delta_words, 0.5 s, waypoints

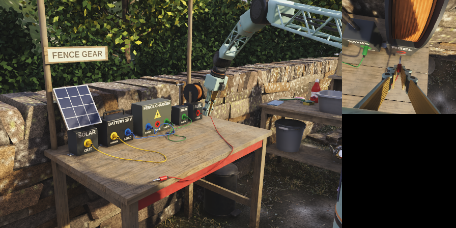R 226 445 1798, -20 96 19, 69 0 72, 13. Base. Camera 514, 0 25 97, 100 -1 0

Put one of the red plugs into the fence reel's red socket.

R left 14 away 14 tipaway 0 close 13 B500500500
